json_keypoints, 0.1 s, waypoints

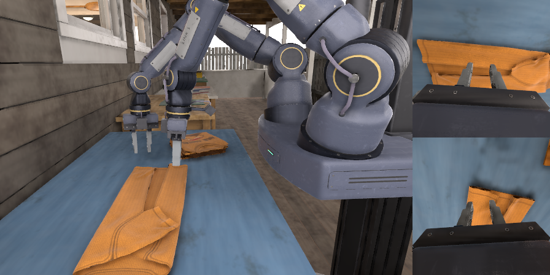R 552 -183 84, 3 5 -100, -96 -29 -4, 33. L 422 -26 104, 8 4 -100, 0 100 4, 35. Base. Camera 359 650 363, -3 -96 -28, -100 4 -2
{"right": {"points": [548.9, -188.5, 203.4, 577.6, -175.4, 84.6, 526.5, -190.8, 82.6]}, "left": {"points": [411.7, -30.2, 223.1, 421.4, 1.7, 104.6, 421.6, -52.8, 102.5]}, "base": [0.0, 0.0, 0.000]}

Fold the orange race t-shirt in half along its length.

{"right": {"points": [554.8, -190.0, 199.5, 581.8, -172.2, 80.9, 534.1, -195.9, 78.4]}, "left": {"points": [406.2, -58.1, 217.4, 417.2, -31.4, 97.9, 417.2, -85.0, 97.9]}, "base": [-0.2, 0.0, 0.000]}
